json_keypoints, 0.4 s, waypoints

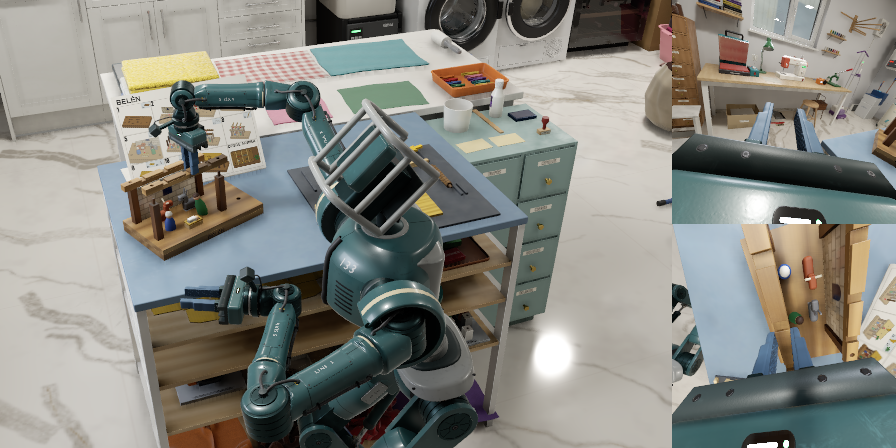R 424 -515 206, 0 -1 -100, 54 -84 1, 19. L 455 13 187, 97 -26 0, -26 -97 -1, 30. Base. Camera 407 1334 1225, -17 -82 -55, -98 20 0
{"right": {"points": [424.1, -513.6, 325.5, 413.2, -498.3, 205.4, 434.3, -531.4, 205.7]}, "left": {"points": [339.0, 43.8, 186.1, 448.5, -11.5, 186.3, 461.5, 37.3, 186.9]}, "base": [0.0, 0.0, 0.000]}

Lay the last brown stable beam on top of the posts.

{"right": {"points": [426.3, -514.6, 311.3, 420.0, -505.7, 191.3, 431.0, -522.9, 191.2]}, "left": {"points": [339.0, 43.8, 186.1, 448.4, -11.6, 186.4, 461.5, 37.2, 187.0]}, "base": [-0.1, 0.0, 0.000]}
